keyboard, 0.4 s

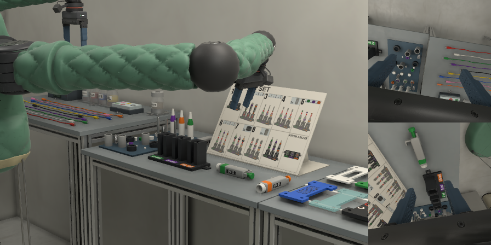R 178 339 1908, -26 93 27, -72 0 -69, 51. L -410 179 2312, 0 100 0, -65 0 76, 110. Camera 591, 0 20 98, 100 0 0

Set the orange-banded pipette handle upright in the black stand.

R> d24 f54 s35 i6 e27 j3
